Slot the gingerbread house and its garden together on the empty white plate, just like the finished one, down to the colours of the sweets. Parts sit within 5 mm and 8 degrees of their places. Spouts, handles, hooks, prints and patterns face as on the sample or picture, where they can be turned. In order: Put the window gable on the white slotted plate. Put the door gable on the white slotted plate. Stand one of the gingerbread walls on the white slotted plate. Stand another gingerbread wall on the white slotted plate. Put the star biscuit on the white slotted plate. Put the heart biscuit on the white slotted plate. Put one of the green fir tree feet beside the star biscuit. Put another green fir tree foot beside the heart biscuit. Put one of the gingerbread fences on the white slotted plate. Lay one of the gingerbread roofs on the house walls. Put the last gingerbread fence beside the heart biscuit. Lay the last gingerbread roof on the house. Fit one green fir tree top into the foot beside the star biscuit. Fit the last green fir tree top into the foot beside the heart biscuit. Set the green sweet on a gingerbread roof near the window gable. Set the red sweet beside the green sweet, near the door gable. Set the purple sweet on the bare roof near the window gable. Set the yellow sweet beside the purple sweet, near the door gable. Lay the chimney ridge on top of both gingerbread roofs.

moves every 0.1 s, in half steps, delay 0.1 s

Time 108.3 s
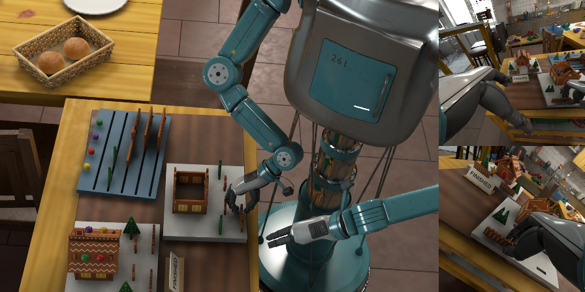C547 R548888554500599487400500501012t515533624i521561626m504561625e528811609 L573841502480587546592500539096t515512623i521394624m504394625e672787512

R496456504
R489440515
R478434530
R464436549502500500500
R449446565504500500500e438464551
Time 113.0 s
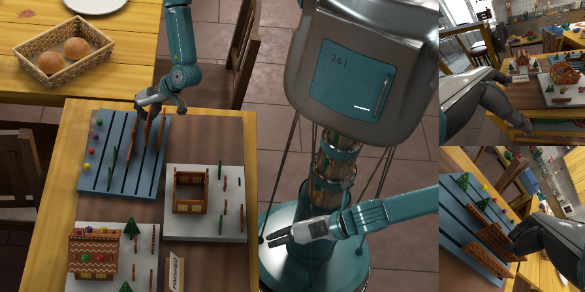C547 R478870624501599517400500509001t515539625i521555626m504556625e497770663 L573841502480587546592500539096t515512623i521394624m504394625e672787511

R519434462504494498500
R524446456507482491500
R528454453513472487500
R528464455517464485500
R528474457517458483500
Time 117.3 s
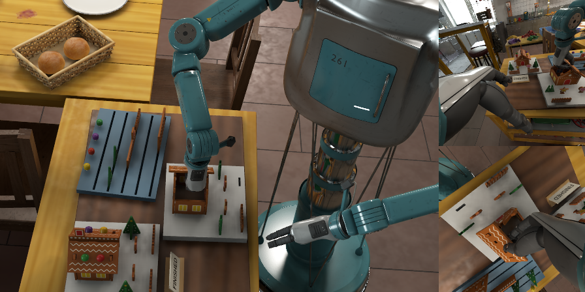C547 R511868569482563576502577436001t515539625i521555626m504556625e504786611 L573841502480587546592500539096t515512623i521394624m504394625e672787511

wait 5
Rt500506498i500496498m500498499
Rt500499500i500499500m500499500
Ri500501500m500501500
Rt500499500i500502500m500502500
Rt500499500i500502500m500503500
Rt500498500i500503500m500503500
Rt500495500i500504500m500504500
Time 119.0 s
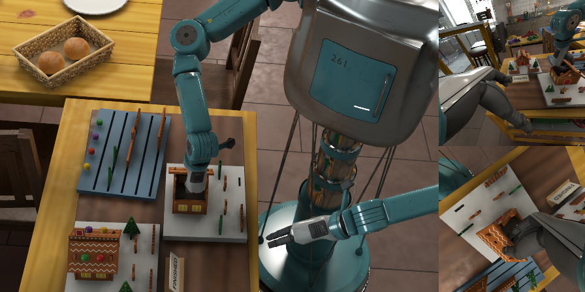C547 R511868569482563576502577436014t515533625i521561626m504561625e505787610 L573841502480587546592500539096t515512623i521394624m504394625e672787511

R496470472e500482480
R490460475498502500500e495480486
R481458494496506502500
R466460523494512504500
R456470548491522507500
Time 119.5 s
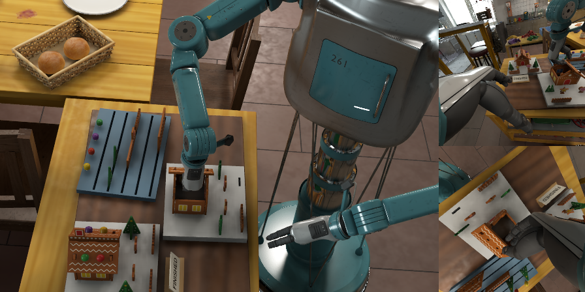C547 R508859564484564575499576435013t515533625i521561626m504561625e504782608 L573841502480587546592500539096t515512623i521394624m504394625e672787511

R453480564485532511500
R456490570481540516500
R460496570479544516500
R464502567477544516500
R464506567479544516500
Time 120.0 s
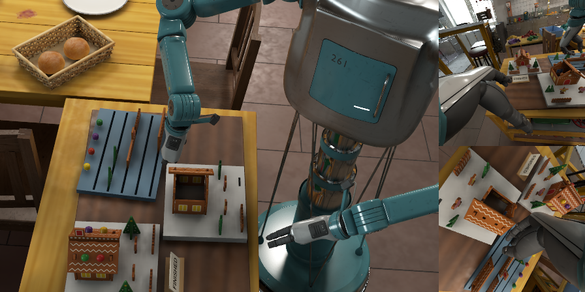C547 R497856581499575566467562429013t515533625i521561626m504561625e495777630 L573841502480587546592500539096t515512623i521394624m504394625e672787511

R466508569479544516500
R468510569479544516500
R468514567479544516500
R468516567479544516500
R468516567477544516500
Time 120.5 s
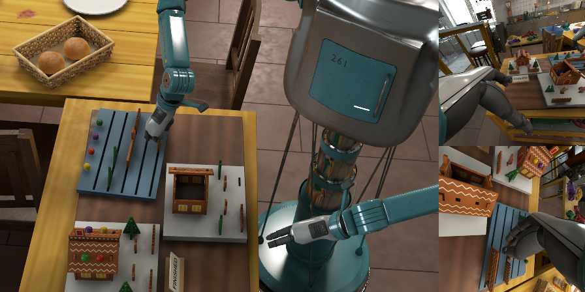C547 R489859599511587548431541440013t515533625i521561626m504561625e495771653 L573841502480587546592500539096t515512623i521394624m504394625e672787511

R470518569477544516500
R472520569479544516500
R472522567479544518500
R471524565479544518500
R471524565477544516500
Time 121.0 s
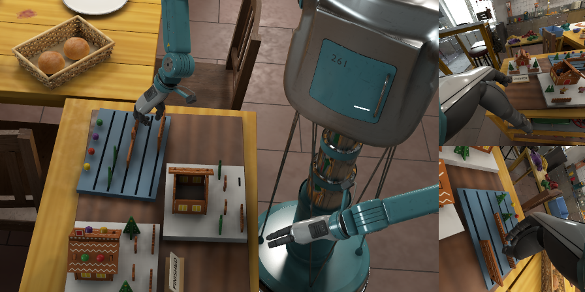C547 R481865616511596524407519467013t515533625i521561626m504561625e497764666 L573841502480587546592500539096t515512623i521394624m504394625e672787511

R472528569477544516500
R470532571479544516500
R468538569481540514500
R468546567485530511500
R475548554491520507500
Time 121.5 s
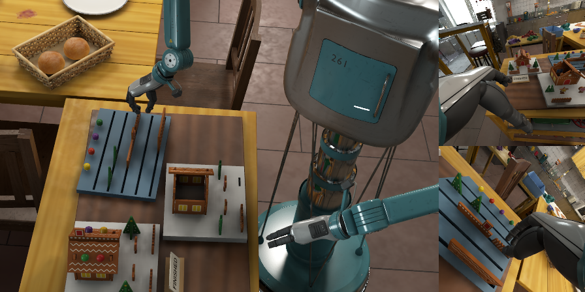C547 R472874634503600503400502503013t515533625i521561626m504561625e499763670 L573841502480587546592500539096t515512623i521394624m504394625e672787511

R485544531
R493530513
R498514504
hold
hold
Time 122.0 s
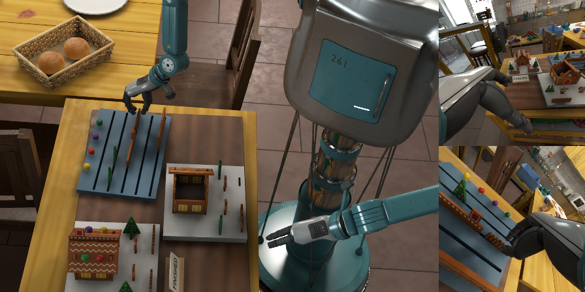C547 R469882640501600500400501509013t515533625i521561626m504561625e499769668 L573841502480587546592500539096t515512623i521394624m504394625e672787511

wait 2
R500514500
R498526500500502502500
R498530500e498524480
R500526500
R500514500
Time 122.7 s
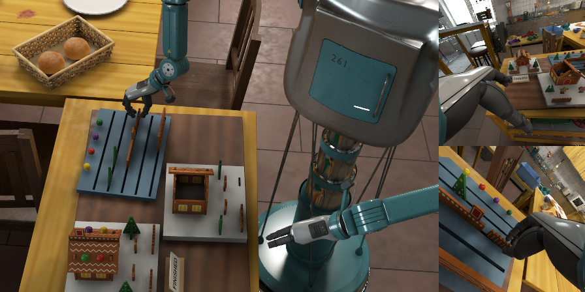C547 R469887640500600500400500509013t515533625i521561626m504561625e499773665 L573841502480587546592500539096t515512623i521394624m504394625e672787511

hold
R500500500
hold
Rt500505500i500496500m500497500
Rt500507500i500494500m500495500
Rt500507500i500493500m500495500
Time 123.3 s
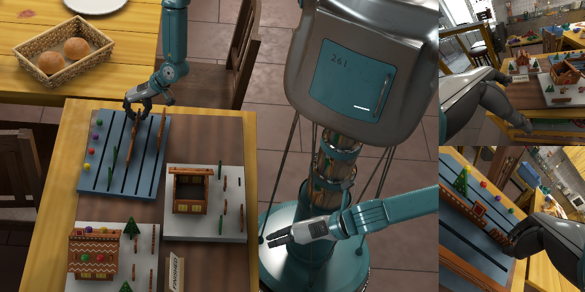C547 R469888640500600500400500509012t515534625i521561626m504560625e499774665 L573841502480587546592500539096t515512623i521394624m504394625e672787512

Rt500507499i500493499m500495499
Rt500504499i500497499m500499500
Rt501508497i500496498m500499499
Rt501512496i499494498m500498499
Rt501514495i499492497m500496498
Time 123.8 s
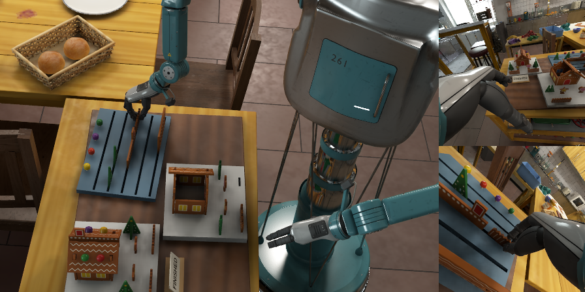C547 R469888640500600500400500509003t515538625i521556626m504557626e499774665 L573841502480587546592500539096t515512623i521394624m504394625e672787511

Rt501512496i499491497
hold
R500496500
R500482500
R502462498
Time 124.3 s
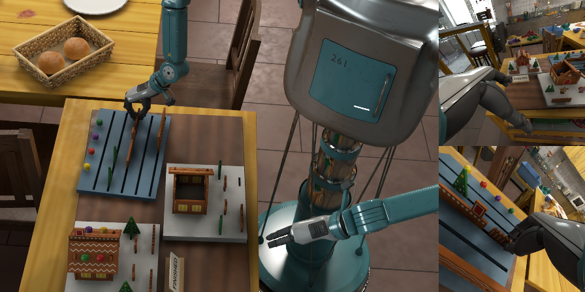C547 R469888640500600500400500509001t515539625i521556626m504556625e499774665 L573841502480587546592500539096t515512623i521394624m504394625e672787511

R515440487
R532424475
R551424462
R566434448500498500500
R577446441500496500500
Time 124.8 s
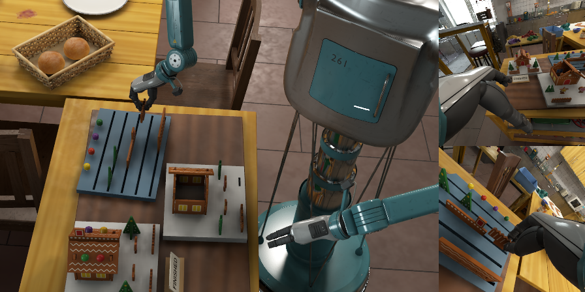C547 R475872635499600500400499510001t515539625i521555626m504556625e499763671 L573841502480587546592500539096t515512623i521394624m504394625e672787512

R583456437500496500500
R587468434500496500500
R591480434500494500500
R593488434
R593496436502496500500e497572436
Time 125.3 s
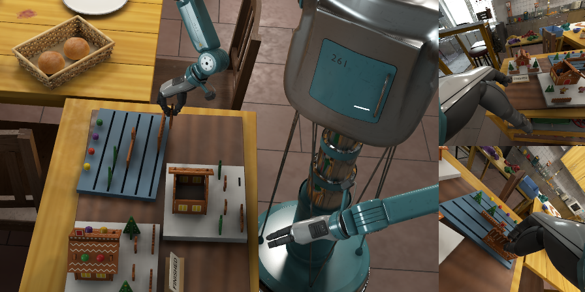C547 R498861619499600500400499505001t515539625i521555626m504556625e498767667 L573841502480587546592500539096t515512623i521394624m504394625e672787512

R593506436502496500500e504580423
R593512436500494502500e513586419
R593520440e527590417
R593528442500496500500e537588417
R591536442500496500500e549582418
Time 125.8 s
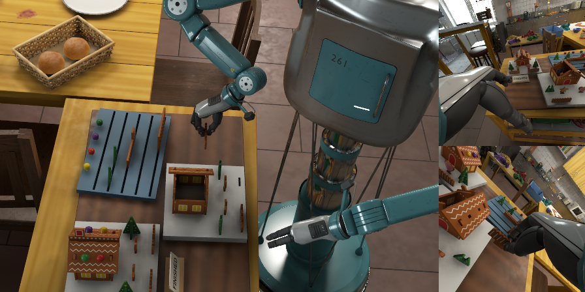C547 R523863601498600501400498501001t515539625i521555626m504556625e501789647 L573841502480587546592500539096t515512623i521394624m504394625e672787511

R586544447500496500500e558576425
R576552453e561564437
R565558462
R542554474
R521544488
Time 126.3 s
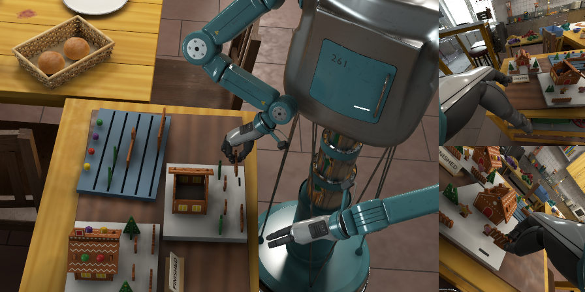C547 R544875588497600501400497499001t515539625i521555626m504556625e515808628 L573841502480587546592500539096t515512623i521394624m504394625e672787511

R508524497
hold
hold
hold
hold
R500508498500502502500
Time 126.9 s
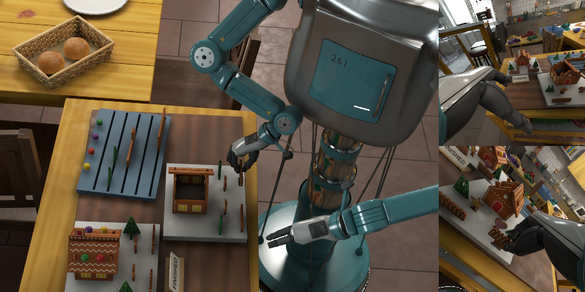C547 R547881586498600501400498499001t515539625i521555626m504556625e519811627 L573841502480587546592500539096t515512623i521394624m504394625e672787511

R502516498500506504500
R502514500
R500510500
R500510500
R500510500
